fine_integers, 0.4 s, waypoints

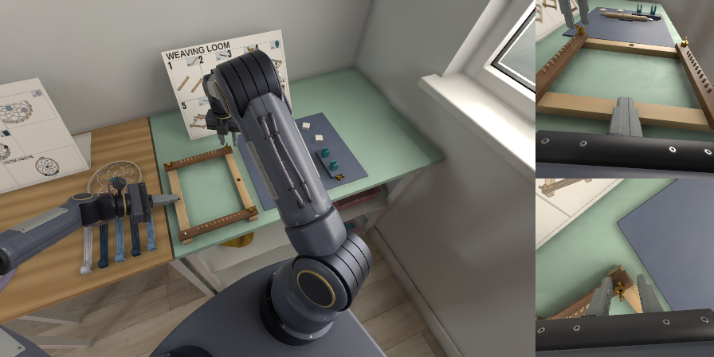R 591 -269 58, 0 0 -100, -68 -74 0, 34. L 508 -21 31, -16 -90 -41, -98 18 0, 0. Base. Head -35 56. Camera 29 -41 704, 46 -32 -83, -57 -82 0
59096,-26920,5775,29263,-11403,-39,3378,50759,-2082,3091,13516,-16228,8769,0,0,0,0,-6098,9762

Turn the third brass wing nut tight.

57384,-29320,5646,29264,-11400,-52,3378,50811,-1646,1567,13869,-16526,8519,0,-2,-7,-2,-6083,9763
